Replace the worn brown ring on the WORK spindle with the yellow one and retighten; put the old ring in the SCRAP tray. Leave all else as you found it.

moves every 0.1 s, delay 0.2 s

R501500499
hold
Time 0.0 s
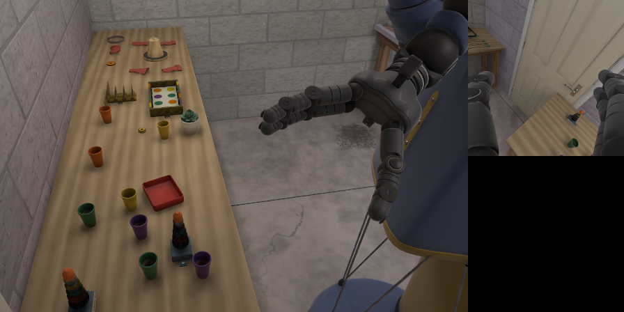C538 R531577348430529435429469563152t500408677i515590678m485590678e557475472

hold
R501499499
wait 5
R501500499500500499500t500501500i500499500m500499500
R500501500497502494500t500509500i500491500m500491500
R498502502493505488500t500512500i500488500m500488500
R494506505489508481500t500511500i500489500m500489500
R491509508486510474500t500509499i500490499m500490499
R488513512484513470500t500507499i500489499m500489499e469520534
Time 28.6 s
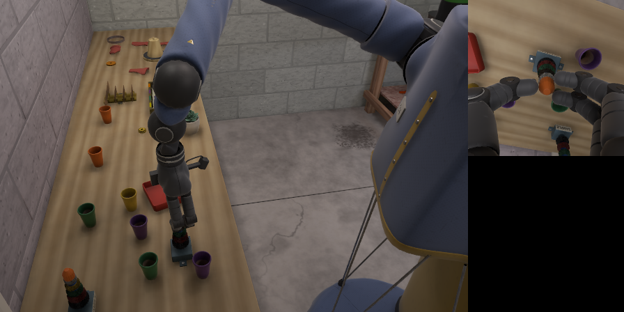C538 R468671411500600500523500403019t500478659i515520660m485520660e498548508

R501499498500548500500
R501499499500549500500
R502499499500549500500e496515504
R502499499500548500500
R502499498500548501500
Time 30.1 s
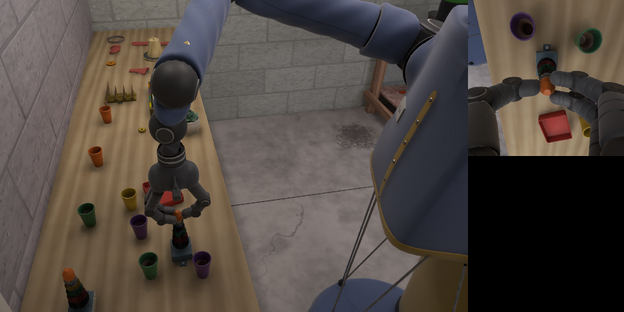C538 R469671410500600500401500484011t500482658i515514660m485516660e496556510

R501497499501469500500
R501498499501457500500t500508496i500493497m500491496e505482494
R500498499500452500500t500509495i500493496m500490495
R500498499500451500500t500510495i500492496e505484494
R500498499500453499500
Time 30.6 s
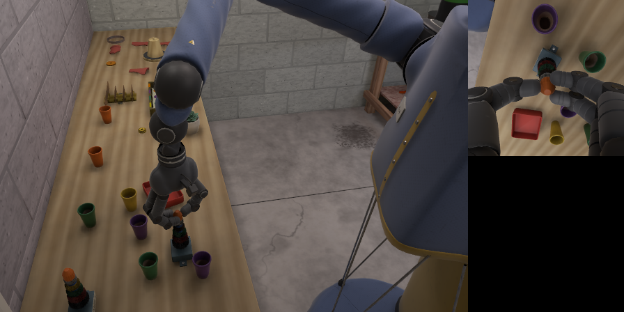C538 R469671411500600500430500429011t500482658i515514660m485516660e499545507

R501498499501456499500e502494495
R501498499501457500500
R500498499500455500500
R500498498501452500500e505485490
R501498498501451500500
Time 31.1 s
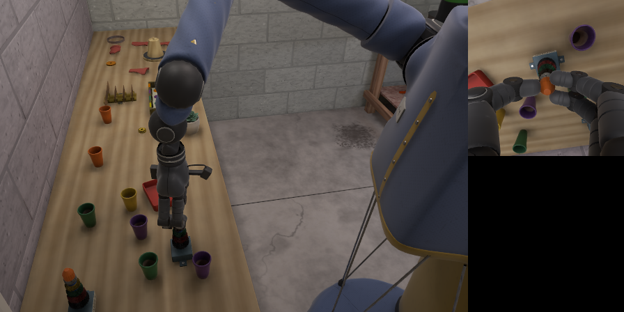C538 R468671411500600499509499400010t500482658i515514660m485516661e501539505

R501498498501451500500e506483487
R501498498501452500500
R501498498501452500500e507483486
R501498498500450500500
R501498498500450500500e508483485
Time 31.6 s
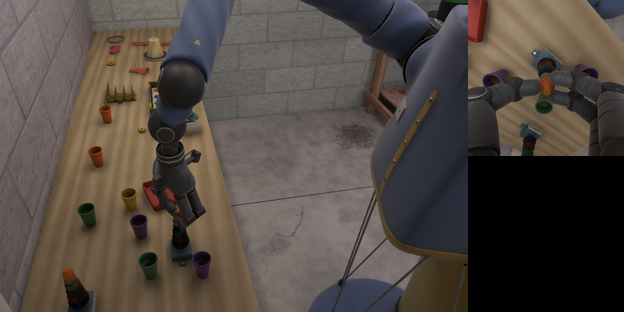C538 R468671411500600500585500448010t500482659i515514660m485516661e505529498

R501498498501449500500
R502498497501449500500e509483481
R502498498500449500500
R502498498500448500500e510483481
R502498498500449500500
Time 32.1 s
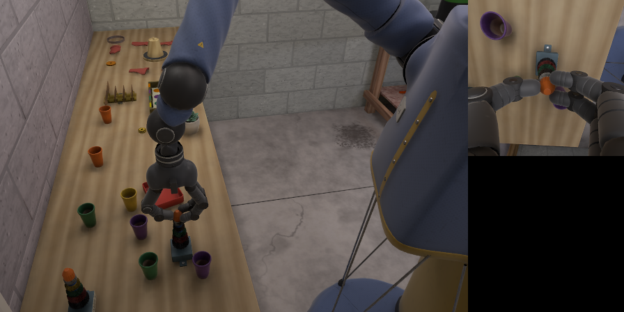C538 R468671410500600500591500540010t500482659i515514660m485516661e511519490

R502498498500449500500
R503498498500448500500e512485479
R503498499500449501500
R503498499500449501500
R503498499500449500500e512487477
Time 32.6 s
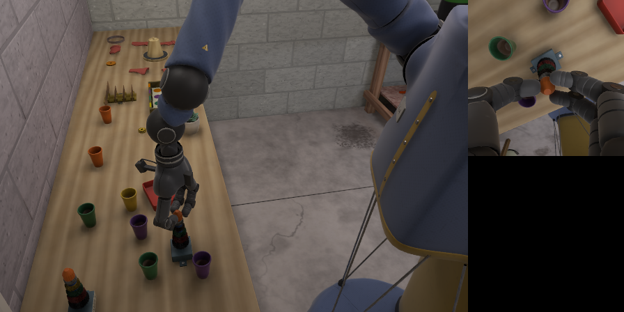C538 R468670410500600500517500599010t500482659i515514660m485516661e517510479

R503499500500448499500
R502499500500449500500
R502498500500449500500e512491476
R502499500500449500500m500490494
R502499501500449499500
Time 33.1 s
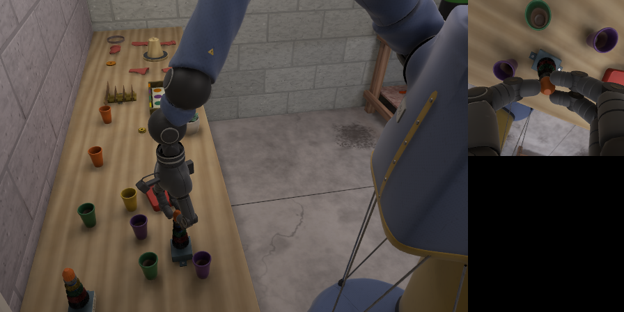C538 R468670410500600500428500569010t500482658i515514660m485516661e525503466

R501499501500462499500
R501499500500483500500
hold
Rt500507497i500494496
Rt500505498i500495497m500492495
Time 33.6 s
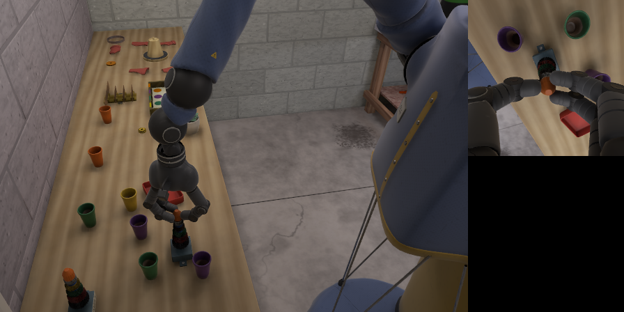C538 R469670410500600500403500522010t500483658i515514660m485516661e529500459

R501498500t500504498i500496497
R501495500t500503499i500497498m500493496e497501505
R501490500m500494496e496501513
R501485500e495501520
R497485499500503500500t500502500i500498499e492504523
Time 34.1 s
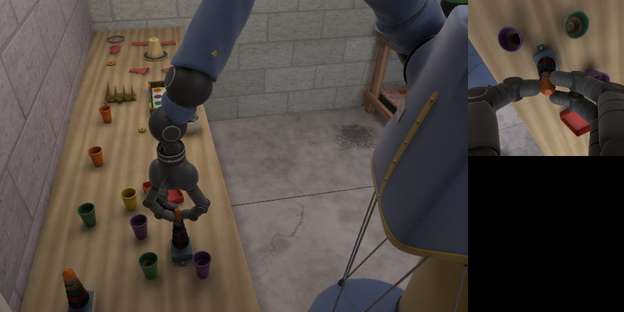C538 R469668410500600500403500523010t500482658i515514660m485516661e529500462

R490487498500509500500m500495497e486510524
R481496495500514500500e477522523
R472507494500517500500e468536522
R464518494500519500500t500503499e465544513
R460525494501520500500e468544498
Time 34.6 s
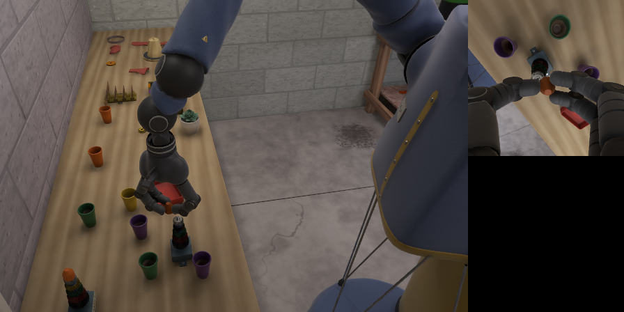C538 R460665409500600500409500541011t500481659i515514660m485516660e519508475

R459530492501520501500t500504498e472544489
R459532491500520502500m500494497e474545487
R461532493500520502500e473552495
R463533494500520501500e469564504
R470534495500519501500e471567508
